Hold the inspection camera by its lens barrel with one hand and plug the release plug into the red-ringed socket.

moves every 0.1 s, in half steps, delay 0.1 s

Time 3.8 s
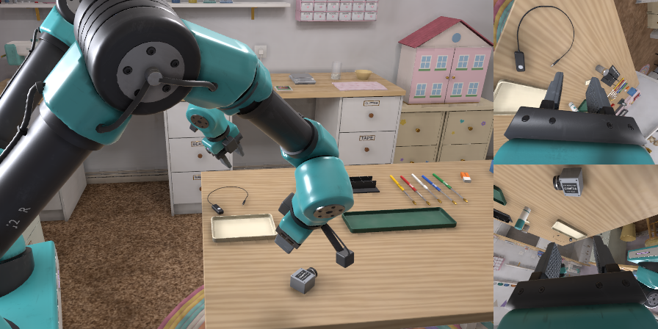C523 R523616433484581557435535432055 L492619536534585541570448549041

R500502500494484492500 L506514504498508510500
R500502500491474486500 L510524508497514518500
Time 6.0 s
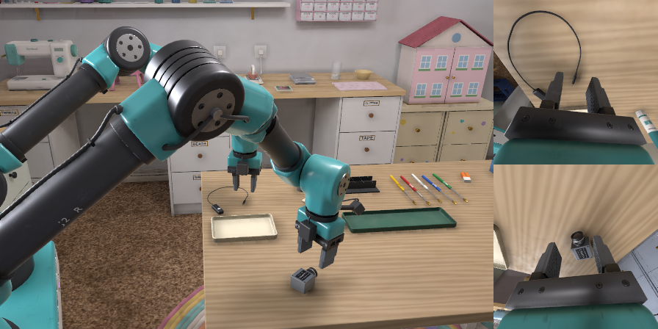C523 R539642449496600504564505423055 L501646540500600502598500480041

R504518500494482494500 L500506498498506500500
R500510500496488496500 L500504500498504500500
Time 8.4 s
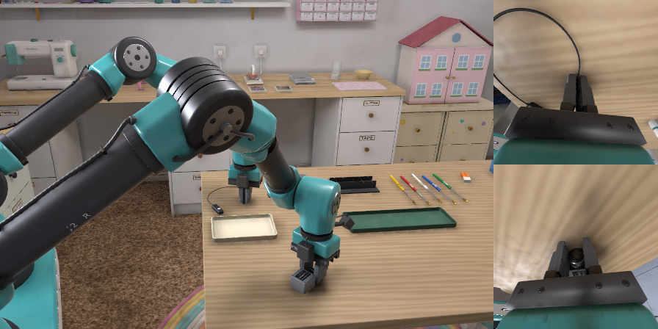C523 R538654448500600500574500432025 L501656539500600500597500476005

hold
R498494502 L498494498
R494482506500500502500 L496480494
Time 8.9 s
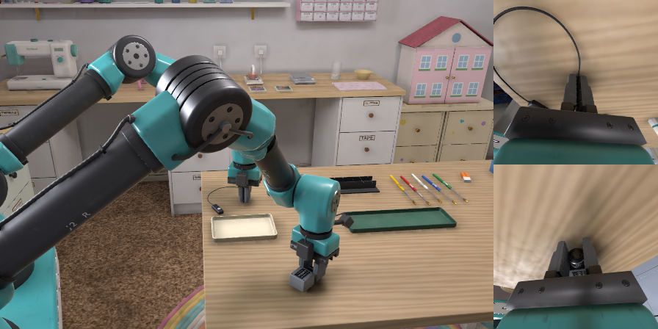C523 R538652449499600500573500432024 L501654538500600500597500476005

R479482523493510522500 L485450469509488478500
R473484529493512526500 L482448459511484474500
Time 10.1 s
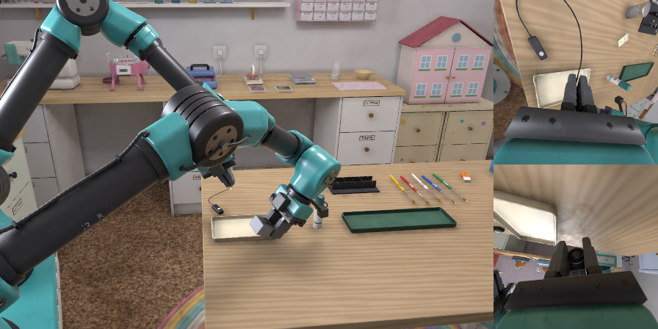C523 R514642478442581491545523414024 L490627514545585526589453500005

R453492562493512526500 L495490480507488484500
R458494556495510522500 L499492486507488484500
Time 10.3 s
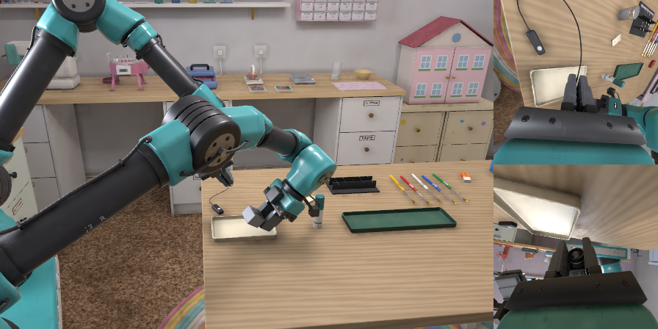C523 R508641485433574492538525411024 L490625512549581531585447502005

R470494541497508518500 L502496490505490486500
R481496527497506512500 L502498492504494490500
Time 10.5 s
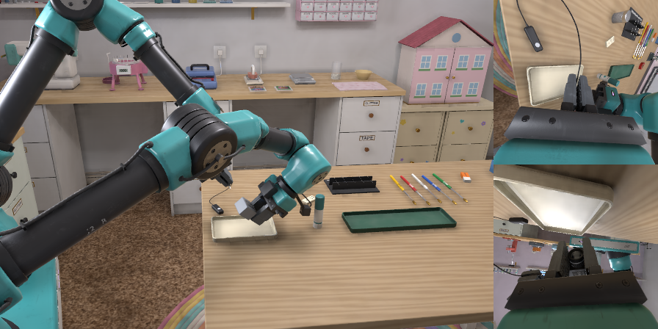C523 R503640492426567493533526409024 L490624510553577535581442505005

R489498515498504506500 L502500494
L502502494
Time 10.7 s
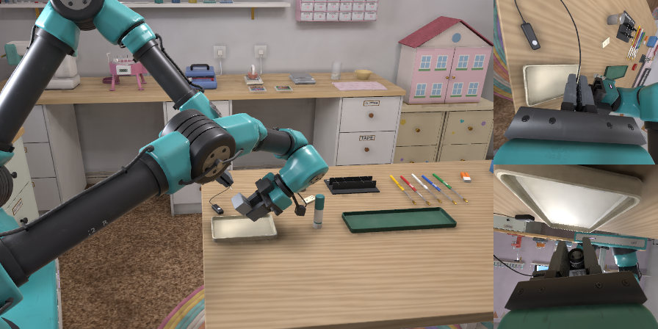C523 R501640495423564493529526408024 L490624509555574537579439506005

R500500502 L502502494
L502502494
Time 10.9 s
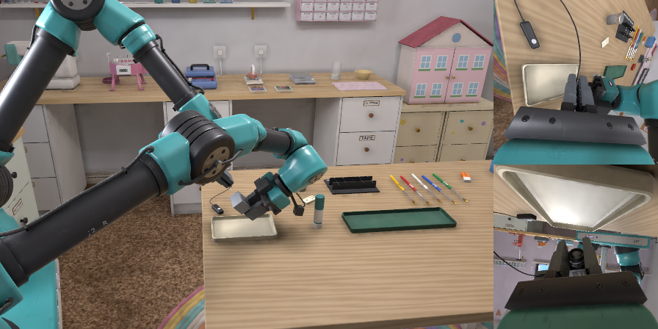C523 R500640496422563494528526408024 L490624508556574538579438506005

R500500500
hold
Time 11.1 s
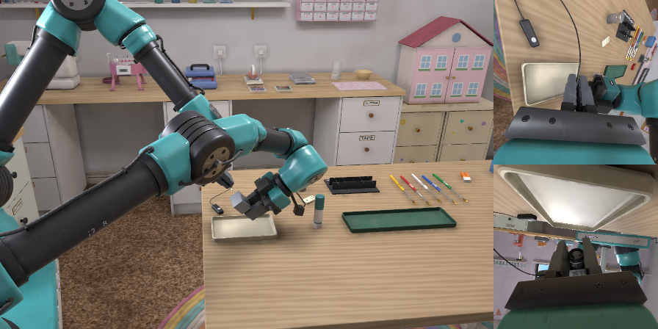C523 R500639496422563494528526408024 L490624508555574538579438506005

hold
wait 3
L506500496
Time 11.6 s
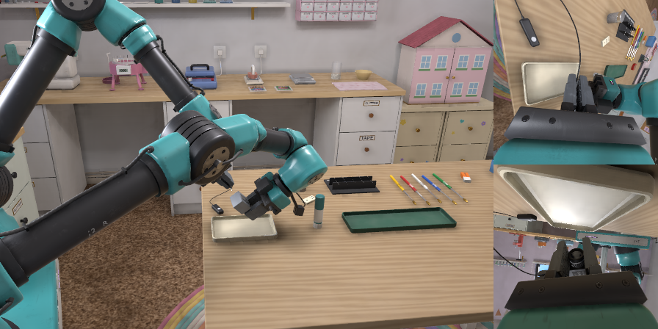C523 R500639496422563494528526408024 L490624507555574538579438506005

L510500492
L512500491
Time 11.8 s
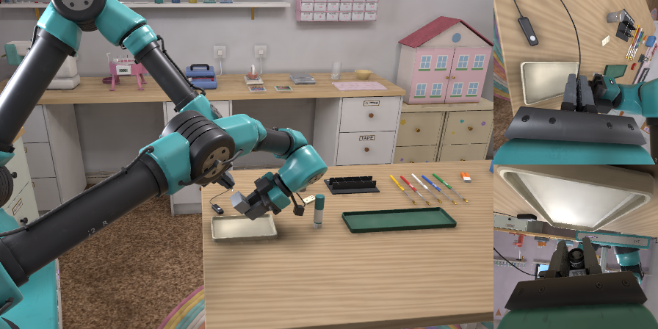C523 R500640496422563494528526408024 L491624507555574538579438506005

L510502494
L508502494
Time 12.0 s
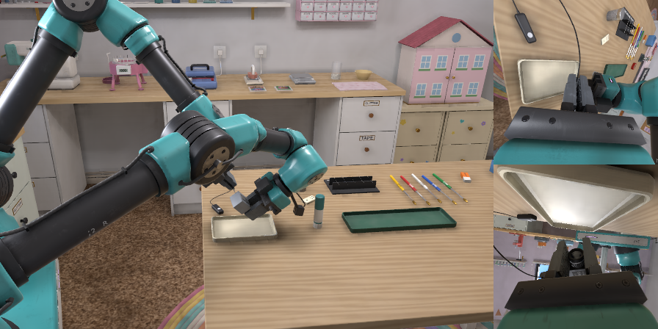C523 R500640496422563494528526408024 L492624506555574538579438506005

L504502492
L502502492
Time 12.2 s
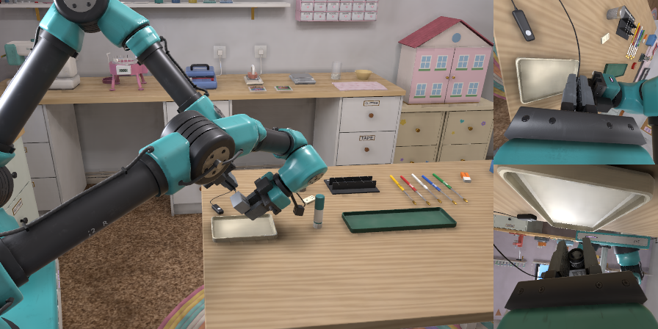C523 R500639496422563494528526408024 L493625505555574538579438506005

L502502494
L502502494
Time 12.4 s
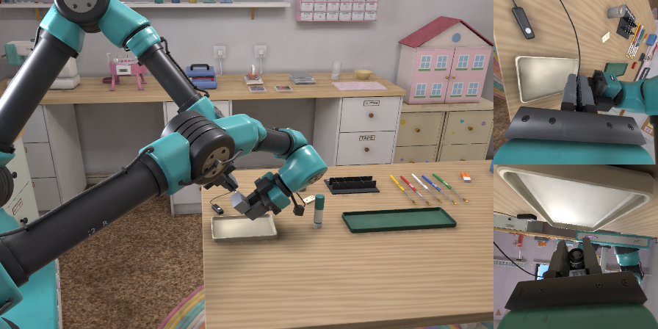C523 R500639496422563494528526408024 L493625504555574538579438506005

L502502492
L502502492500498500500
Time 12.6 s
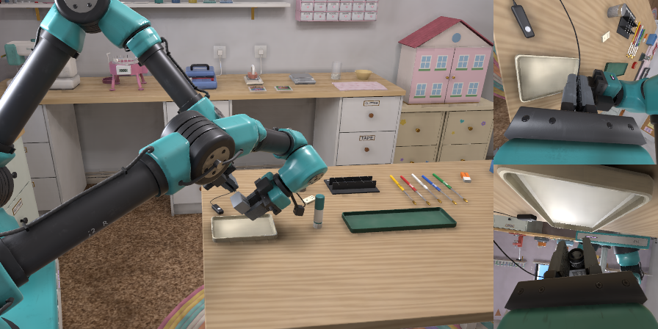C523 R500640496423563494529526408024 L493625504555574538579438506005

L502502492
hold
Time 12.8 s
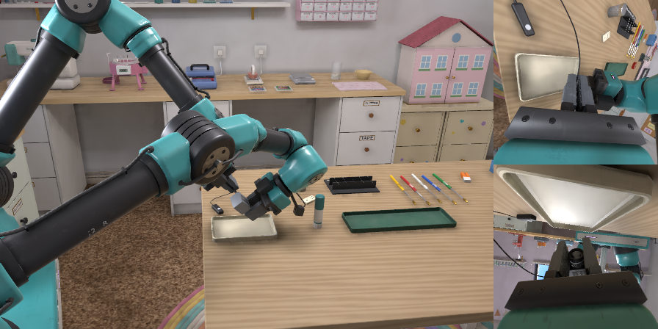C523 R500640496423563494529526408024 L494625503555574538578438506005

L502500496
hold
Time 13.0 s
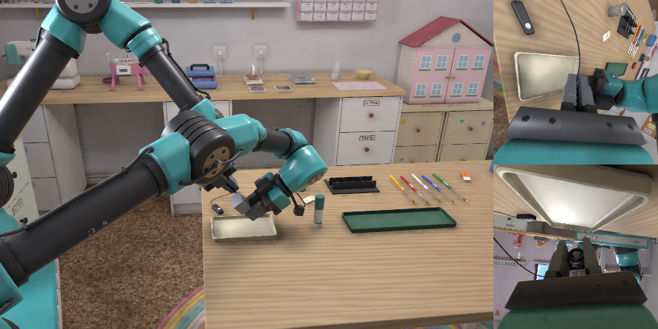C523 R500640495423563494529527408024 L494625503555574538579438506005

hold
L500502498500500500500
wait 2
L502500496
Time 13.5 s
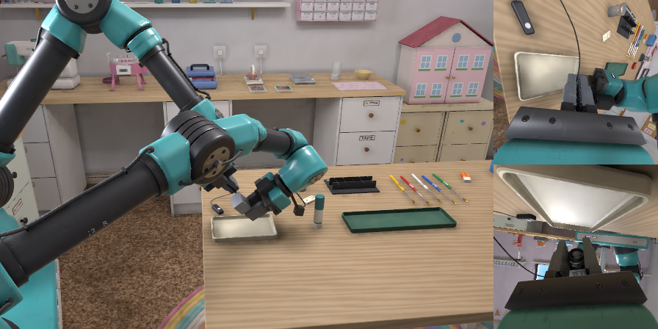C523 R500640495423563494529527408024 L494625503555574539578438506005

L502502494
L502502492
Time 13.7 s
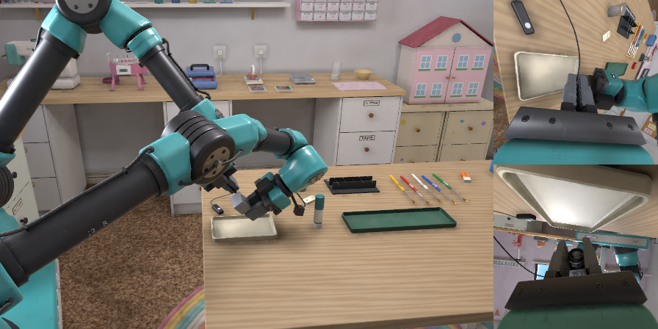C523 R500640495422563494529527408024 L494625502555574539579438506005

L502502490500500500500
L503502488
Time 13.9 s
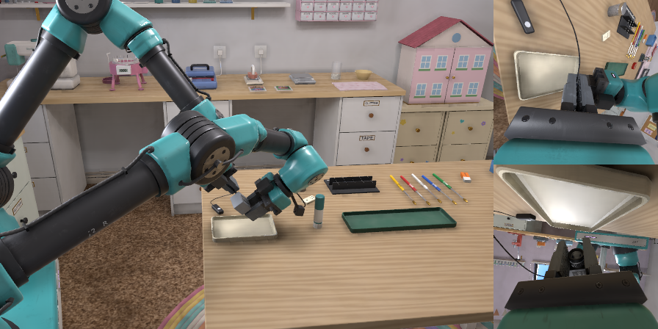C523 R500640495422563494529527408024 L494625502555574539578438506005

hold
L502502492
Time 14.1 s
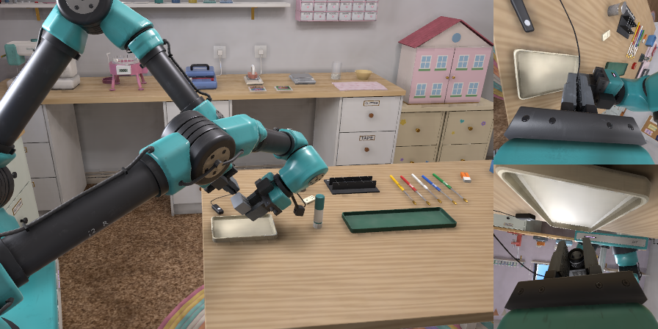C523 R500640495422563494529527408024 L494625501555574540579438506005

L502502494500500500500
hold
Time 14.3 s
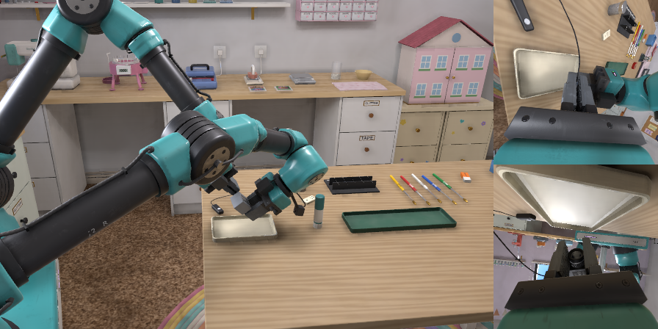C523 R500640495422563494529527408024 L494626501555574540578438506005

hold
hold
L500500500498502500500
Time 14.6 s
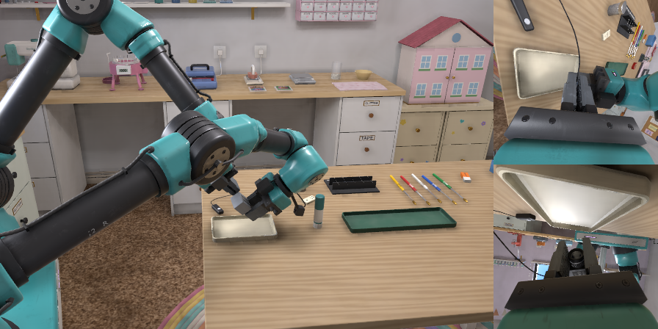C523 R500640495422563494529527408024 L494626501555574540579438506005

L498500504496504500500
L498500504496504500500
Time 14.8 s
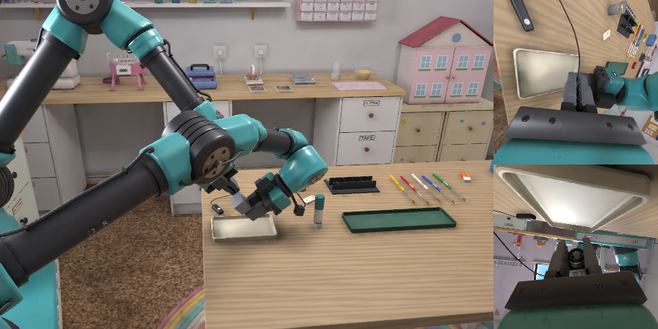C523 R500640495422563494529527408024 L494625501555574539579438506005

L498500504
L500500502498502500500
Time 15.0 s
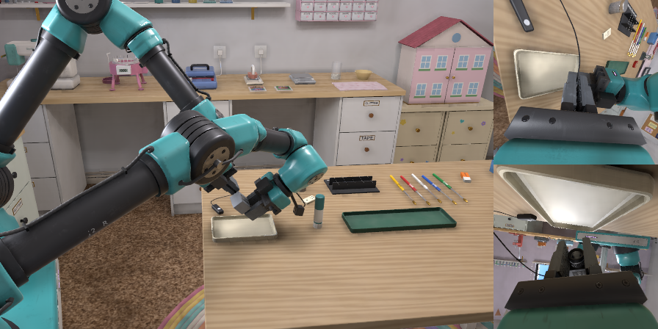C523 R500639496422563494528526408024 L494626502555574538579439506005

L500500502
hold
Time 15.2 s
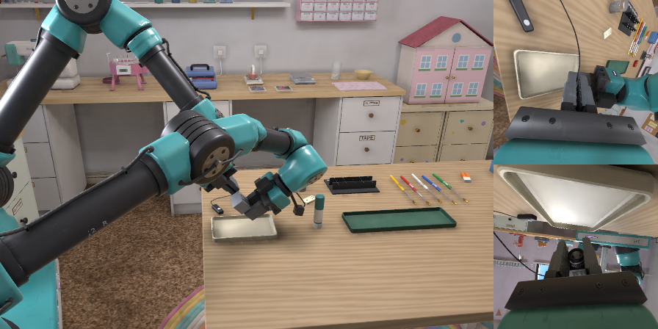C523 R500639496422563494528526408025 L494626502556575537579439506005

hold
L500500502500500500514
hold
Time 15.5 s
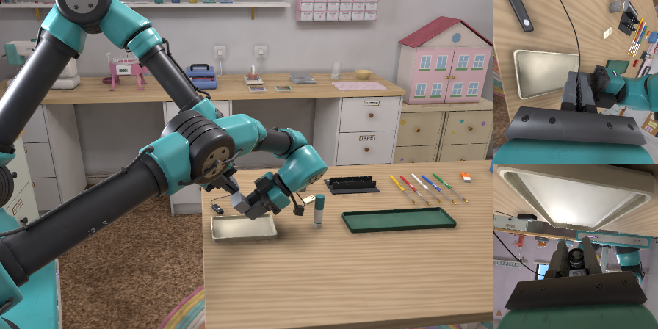C523 R500639496422563494528526408024 L494626502556575537579439506005

hold
hold
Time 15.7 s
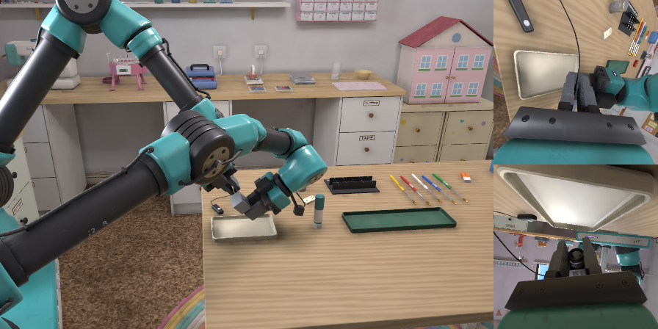C523 R500640496422563494528526408024 L494626502556575537579439506014

L494494500
L484484501
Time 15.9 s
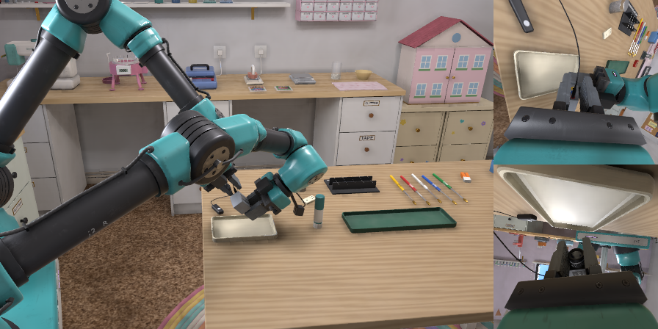C523 R500640496422563494528526408024 L494626502556575537579439506019

L467476513500496500500
L447472530500490500500
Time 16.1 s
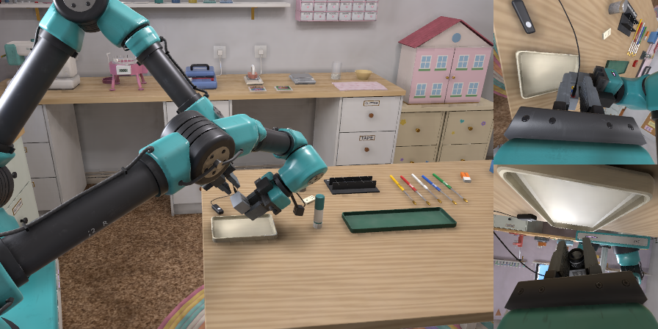C523 R500640496422563494528526408024 L492624502556575537579439506019

R500500506500500498500 L432474549500484502500
R503500514500500492500 L423480563498480502500
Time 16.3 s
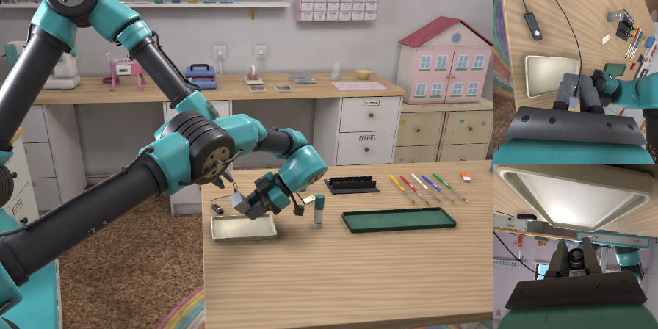C523 R500640496422563494528526408024 L487621505554575539578438508019

R505502528501500484500 L419488574498478502500
R510504540501500476500 L419492578500478502500
